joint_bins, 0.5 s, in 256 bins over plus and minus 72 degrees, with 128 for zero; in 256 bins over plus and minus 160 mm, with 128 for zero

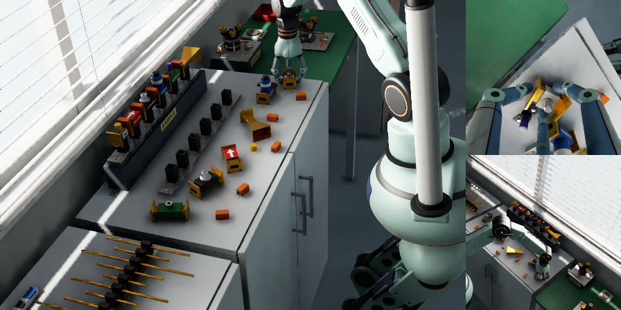R joints 42 38 88 8 49 -154, 400 -374 25, 0 1 -100, -30 95 1, 38, tips 0 -28 146, 24 13 147, -24 13 147. Torso joints 272. Base. Camera -125 1326 1002, 33 -74 -58, -93 -35 -9

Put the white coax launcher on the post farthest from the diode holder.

128 125 128 128 131 129 36 128 133 126 122 124 125 135 124 125 128 128 128 128
